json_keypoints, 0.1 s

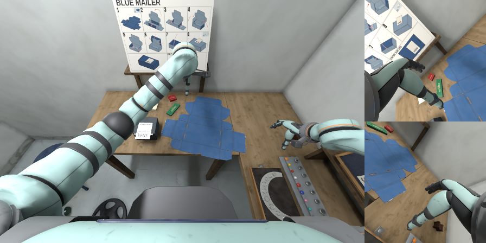R 355 -407 187, -1 1 -100, 100 0 -1, 81, tips 13 -10 103, 18 89 104, 3 90 105. L 567 -28 278, 0 1 -100, -100 0 0, 81, tips 13 10 103, 18 -89 104, 3 -89 105. Base. Head 0 52. Camera 90 -11 661, 59 1 -81, 0 -100 -1
{"right": {"points": [356.1, -407.7, 306.7, 305.2, -407.2, 186.9, 405.8, -407.0, 186.4], "thumb": [12.6, -10.3, 103.3], "index": [17.8, 89.0, 104.3], "middle": [3.4, 89.6, 105.3]}, "left": {"points": [567.1, -28.5, 398.5, 516.4, -27.9, 278.6, 617.0, -27.9, 278.3], "thumb": [12.7, 10.3, 103.3], "index": [17.8, -89.0, 104.3], "middle": [3.4, -89.5, 105.3]}, "base": [0.0, 0.0, 0.000], "head": [0.000, 0.906]}

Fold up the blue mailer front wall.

{"right": {"points": [352.7, -403.6, 309.7, 302.1, -403.5, 189.8, 402.7, -403.4, 189.6]}, "left": {"points": [563.2, -24.0, 400.6, 512.9, -23.9, 280.6, 613.5, -24.0, 280.6]}, "base": [1.9, -1.6, -0.005]}
